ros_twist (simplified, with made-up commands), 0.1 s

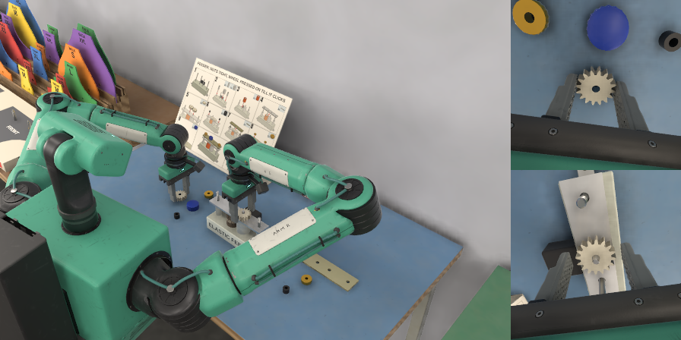R 479 -115 961, 1 -1 -100, -99 17 -1, 57. L 525 163 872, 0 0 -100, -99 17 0, 43. Base. Camera -426 -755 1924, 67 44 -59, 55 -83 0

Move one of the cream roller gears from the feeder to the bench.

right_twist: {linear: {x: 0.000, y: 0.000, z: 0.000}, angular: {x: 0.00, y: 0.00, z: 0.00}}
right_gripper: {position: 0.057}
left_twist: {linear: {x: 0.001, y: -0.001, z: -0.035}, angular: {x: 0.00, y: 0.00, z: 0.00}}
left_gripper: {position: 0.037}
cmd_vel: {linear: {x: 0.000, y: 0.000}, angular: {z: 0.00}}
